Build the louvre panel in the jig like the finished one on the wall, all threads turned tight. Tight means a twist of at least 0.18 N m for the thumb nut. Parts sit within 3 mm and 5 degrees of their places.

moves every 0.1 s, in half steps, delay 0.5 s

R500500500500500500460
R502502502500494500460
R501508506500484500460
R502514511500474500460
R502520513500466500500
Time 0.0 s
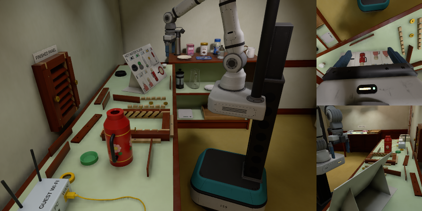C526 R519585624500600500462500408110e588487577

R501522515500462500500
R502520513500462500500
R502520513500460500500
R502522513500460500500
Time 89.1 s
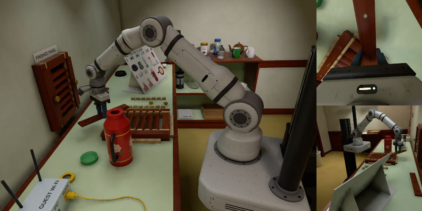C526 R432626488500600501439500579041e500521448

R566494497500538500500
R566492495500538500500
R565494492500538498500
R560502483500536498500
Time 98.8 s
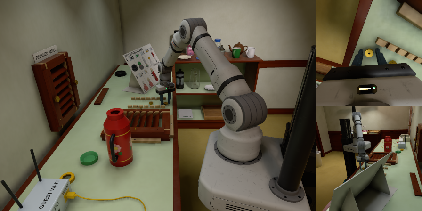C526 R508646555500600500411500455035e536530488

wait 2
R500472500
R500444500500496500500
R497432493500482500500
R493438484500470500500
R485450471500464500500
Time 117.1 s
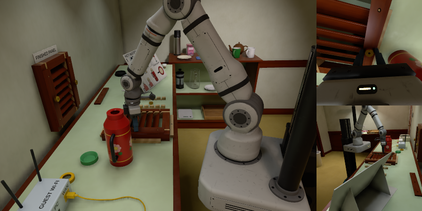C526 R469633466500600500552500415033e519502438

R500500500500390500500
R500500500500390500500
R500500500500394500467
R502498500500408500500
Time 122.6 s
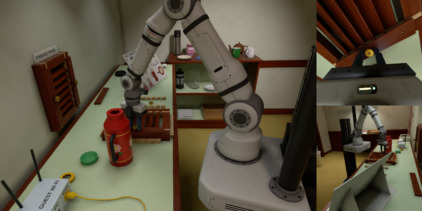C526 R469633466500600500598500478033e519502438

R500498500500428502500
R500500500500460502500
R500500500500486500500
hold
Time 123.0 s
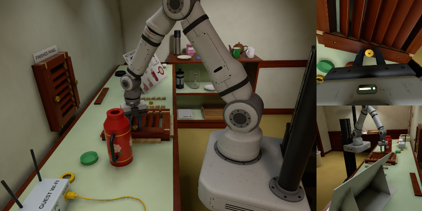C526 R469633466500600500588500547033e518502438

hold
hold
hold
R500500500500518500500
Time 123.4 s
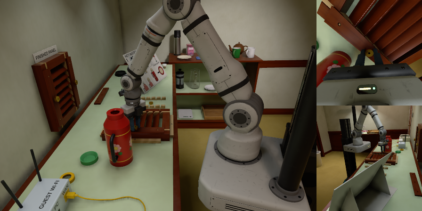C526 R469633466500600500568500574024e519502438

R500500500500540500500
R500500500500570500500
R500500500500596500500
R500500500500608500500
R500498500500610500500
R500498500500610500500
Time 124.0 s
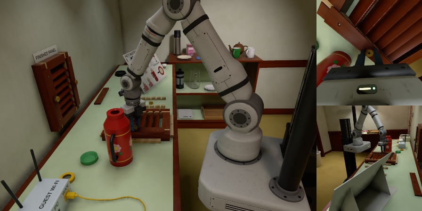C526 R469633466500600500577500564024e519502438

R500498500500610500500
R500498500500610500500
R500498500500610500500
R500498500500610500500
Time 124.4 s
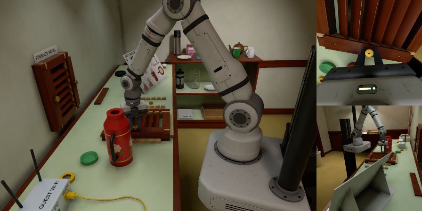C526 R469633466500600500600500504024e519502438

R500498500500610500500
R500498500500610500500
R500498500500610500500
R500498500500610500500
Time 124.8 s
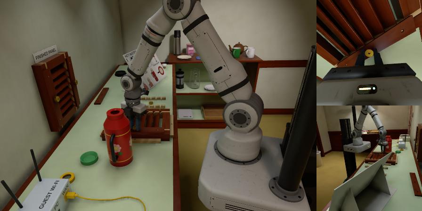C526 R469633466500600500564500423024e519502438

R500498500500610500500
R500498500500610500500
R500498500500608500510
R500498500500592500509
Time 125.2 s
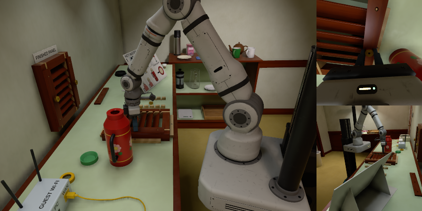C526 R469633466500600500488500401024e519502438

R500498500500568500500
R502500500500522500500
R502500500500476500500
R500500500500434500500
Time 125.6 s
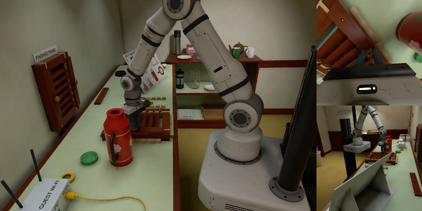C526 R469633466500600501420501440026e518502438

R500500500500406500500
R500500498500392500500
R500500498500390500500
R500500500500390500500
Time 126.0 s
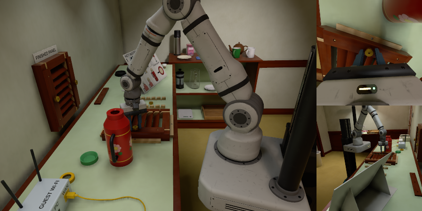C526 R469633466500600501408501461033e519502438

R500500500500390500500
R500498500500390500500
R500498500500390500500
R500500500500390500500
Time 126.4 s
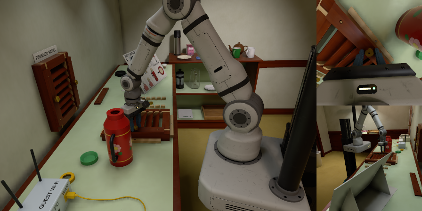C526 R469633466500600501454500411033e519502438

R500500500500390500500
R500500500500390500500
R502500500500390500500
R502500500500390500500
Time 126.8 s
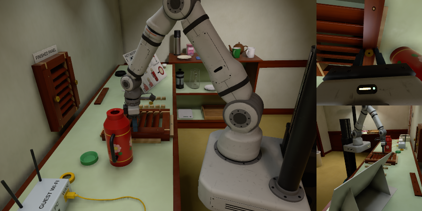C526 R469633466499600500542500409033e519502438

R500500500500390500500
R500500500502390500500
R500500500500394500467
R500498500500408500500
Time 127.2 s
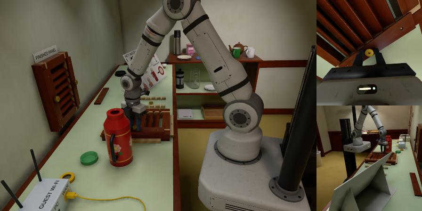C526 R469633466500600500595500468033e519502438

R500498500500430500500
R500500500500460500500
hold
hold
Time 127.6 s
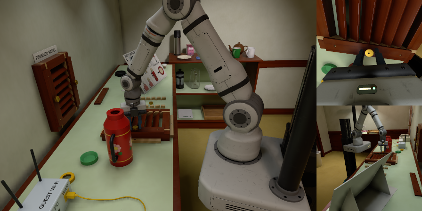C526 R469633466500600500593500538033e519502438

hold
hold
hold
R500500498500518500500
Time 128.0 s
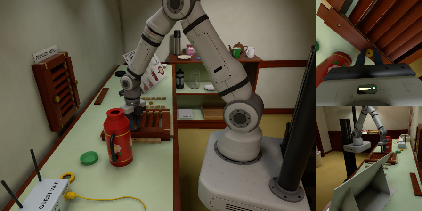C526 R469633466500600500568500573024e518502438

R500500498500538500500
R500500498500560500500
R500500498500576500500
R500500498500584500500
R500500498500586500500
R500500498500586500500
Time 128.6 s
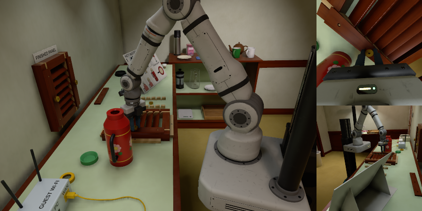C526 R469633466500600500575500567024e519502438

R500500498500586500500
R500500498500586500500
R500500500500588500500
R500500500500588500500
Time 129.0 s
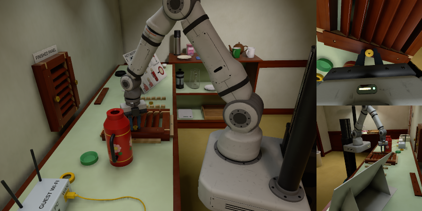C526 R469633466500600500599500510024e519502438

R500500500500586500500
R500500500500584500500
R500500500500586500500
R500500500500586500500
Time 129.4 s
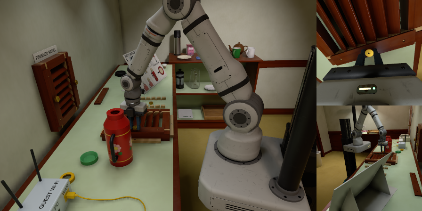C526 R469633466500600500586500449024e519502438

R500498500500586500500
R500498500500586500500
R500498500500586500500
R500498500500584500500
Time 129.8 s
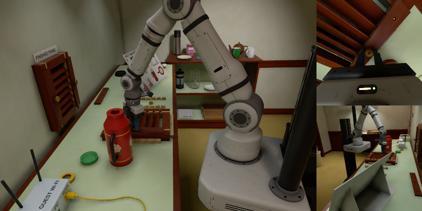C526 R470633466500600500546500411024e519502438

R500498500500584500500
R500498500500586500500
R500498500500586500500
R500498500500586500500
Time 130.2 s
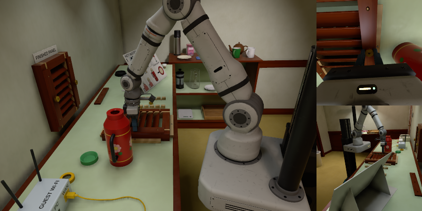C526 R470633466500600500476500403024e519502438

R500498500500580500500
R500498500500550500500
R500498500500518500500
hold
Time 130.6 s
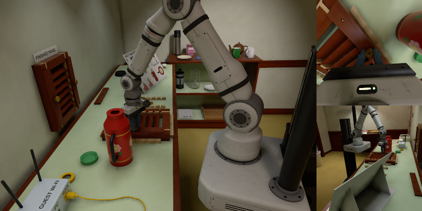C526 R469633466500600500429500430024e519502438

hold
hold
hold
hold
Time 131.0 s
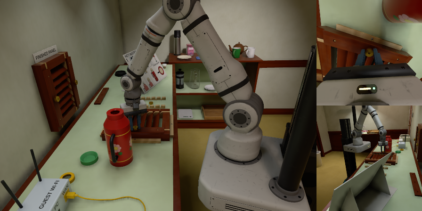C526 R469633466500600500405500468024e519502438

R500496500
hold
hold
R500496500500500500510
R500496500500500500509
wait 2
R502500500500490500500
R500500500500474500500
R500500500500448500500
R500500500500418500500
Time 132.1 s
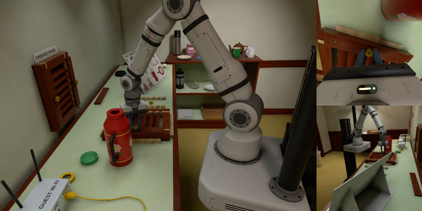C526 R469633466500600500405500469032e519502438

R502500500500398500500
R502500500500390500500
R500500500500390500500
R500500500500390500500
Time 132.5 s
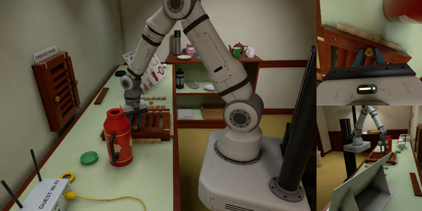C526 R469633466500600500413500450033e519502438

R500500500502390500500
R500500500502390500500
R500498498500390500500
R500498500500390500500
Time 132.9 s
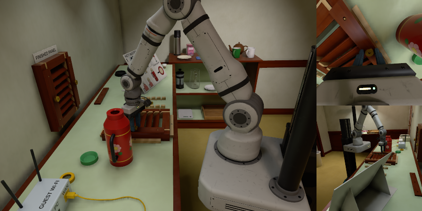C526 R469633466500600500474500404033e519502438

R500500500500390500500
R500500500500390500500
R500500500500390500500
R500500500500390500500
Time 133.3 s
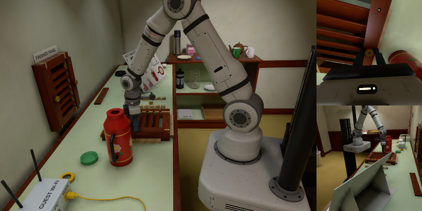C526 R469633466500600501543501410033e519501438

R500500500500390500500
R500500500500390500500
R500500500500400500467
R500498500500418500500
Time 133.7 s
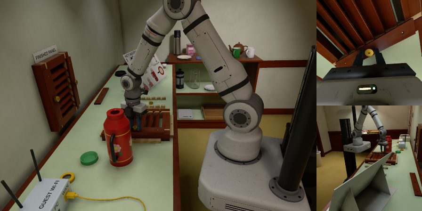C526 R469633466500600500595500469033e519501438

R500498500500444500500
R500500500500474500500
hold
hold
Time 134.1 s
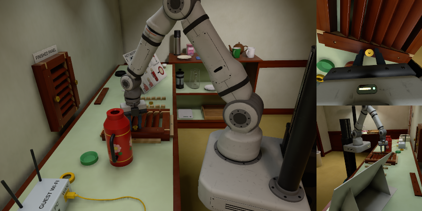C526 R469633466500600500584500555033e519502438

hold
hold
hold
hold
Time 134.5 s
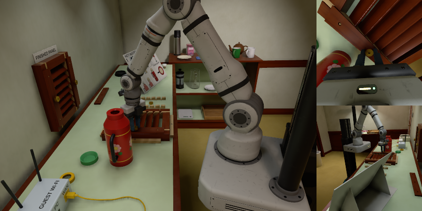C526 R469633466500600500567500574024e519502438

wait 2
R500502500500518500500
R500502500500538500500
R500502500500560500500
R500502500500578500500
R500502500500586500500
R500502500500586500500
R500502500500586500500
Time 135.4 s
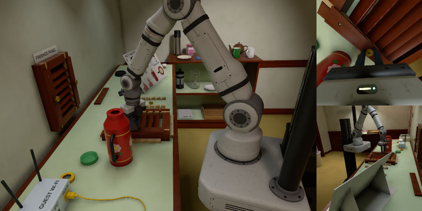C526 R469633466500600500574500568024e519502438

R500502500500584500500
R500500500500468500500
hold
hold
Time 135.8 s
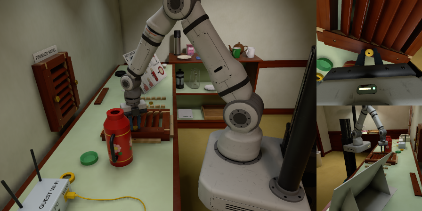C526 R469633466500600500598500519024e519502438

hold
hold
R500500500500508500500
R500500500500518500500
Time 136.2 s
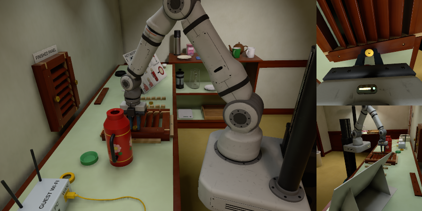C526 R469633466500600500600500505024e519502438

R500500500500524500500
R500500500500522500500
R500500500500514500500
hold
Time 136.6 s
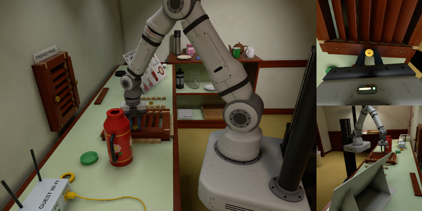C526 R469633466500600500600500507024e519502438

hold
R500500500500504500518
hold
hold
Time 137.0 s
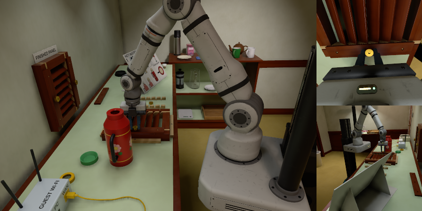C526 R469633466500600500600500496024e519502438

hold
hold
hold
hold
hold
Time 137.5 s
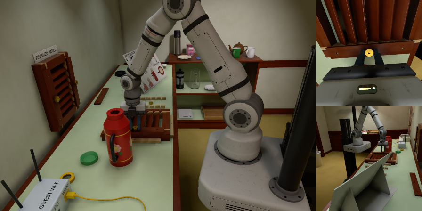C526 R469633466500600500600500494040e519502438

R500478500
R500456500
R500438500
R500434500
R500444500
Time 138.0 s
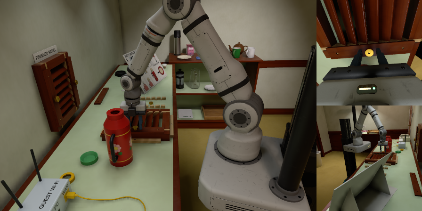C526 R469633466500600500600500494042e519502438

R500462500
R500482500
hold
R500500500
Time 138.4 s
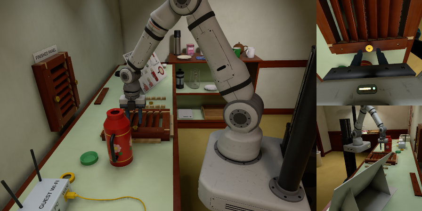C526 R469622466500600500600500494042e525497434

hold
hold
B496500496
B488500488
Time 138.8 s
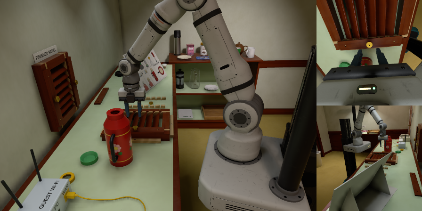C526 R469617466500600500600500494042e528495433

B479500477
B471500466
R502498500 B464500456
R502500502 B457501445
B451501436
B446501428
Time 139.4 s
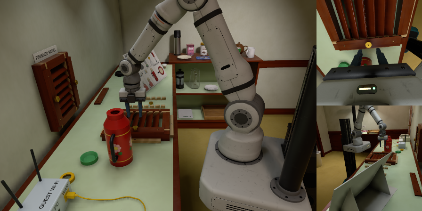C526 R473617466500600500600500493042e533495432

B443502420
R502500500 B441503411
B441503408
B442504405
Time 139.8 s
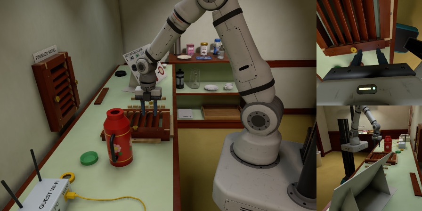C526 R494617469500600500599500484042e552495429

R500500502 B444505404
B447506407
B451505415
R498498498 B457505421
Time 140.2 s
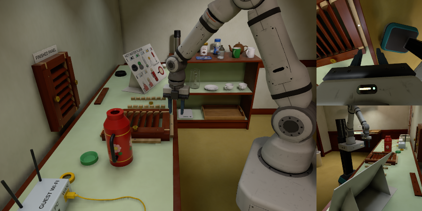C526 R531617471500600500595500468042e579495423

R498502502 B463506430
B469507443
B478506458
R498502502 B487506472
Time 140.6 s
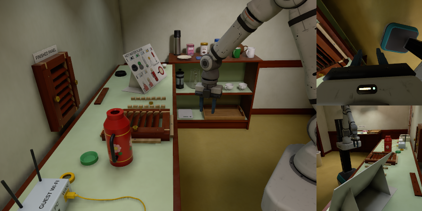C526 R565616470500600500588500452042e604495416

hold
R494500497 B502506490
R498500502 B509506486
R500500502 B515506479
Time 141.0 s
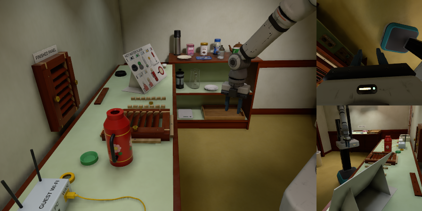C526 R587616470500600500582500442042e620495411

B520505469
R502500500 B525505456
B531503444
B537502433
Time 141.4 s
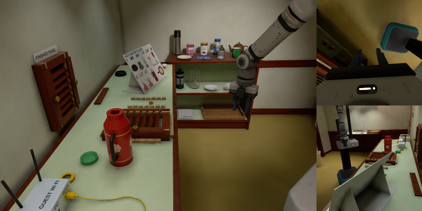C526 R590616471500600500580500440042e620495411

B541500425
R502500502 B545498419
B548496415
B551495415
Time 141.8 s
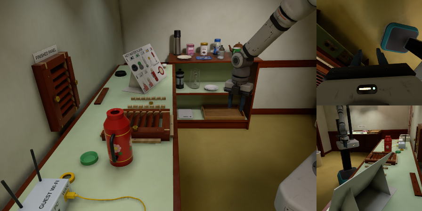C526 R587616481500600500578500438042e616495420

B553493415
B555491417
R502502502 B555489421
B553488426
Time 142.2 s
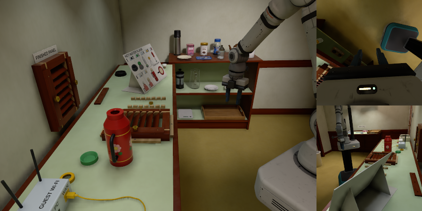C526 R591616500500600500571500430042e613495439

B553486436
B551484449
B548484454
R498498498 B545482460
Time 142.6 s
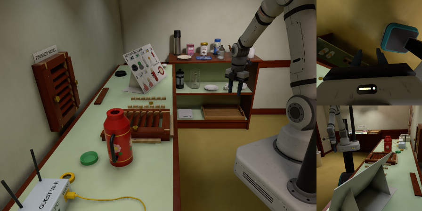C526 R603617526500600500558500418042e614495462

B541481467
R498500500 B536480469
B531479474
B526478479
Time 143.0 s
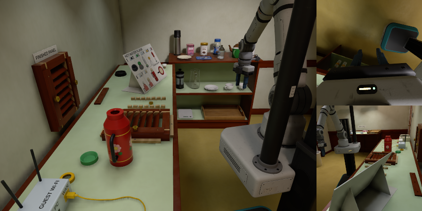C526 R622616552500600500539500408042e618495485

B521477484
B516476491
B511476498
B505475504
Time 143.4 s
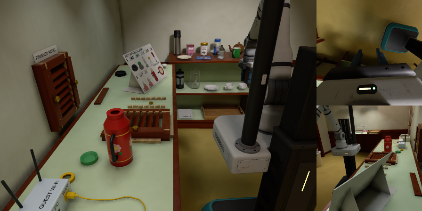C526 R634616569500600500528500404042e623495502

B502475510
R498498498 B504475513
B511475520
B518476530
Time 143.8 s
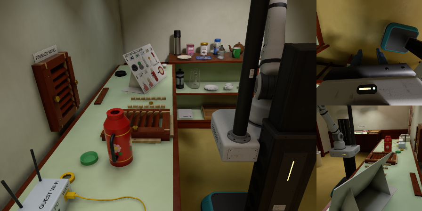C526 R642617576500600500522500402042e626495510

B525476544
R498500500 B531478559
R498500500500498500500 B536480571
R498502502 B541482581
